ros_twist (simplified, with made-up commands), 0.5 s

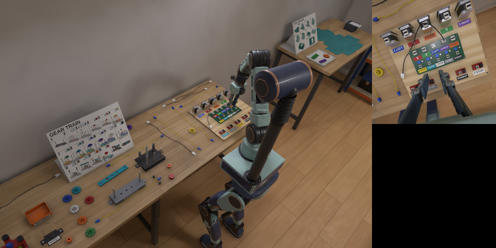R 404 -278 148, 5 1 -100, -8 -100 -1, 32. Base. Camera -397 1000 1384, 48 -52 -71, -66 -75 9

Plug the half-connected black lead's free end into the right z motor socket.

twist: {linear: {x: 0.075, y: 0.178, z: -0.008}, angular: {x: 0.24, y: 1.11, z: -0.44}}
gripper: {position: 0.032}
cmd_vel: {linear: {x: 0.000, y: 0.000}, angular: {z: 0.000}}
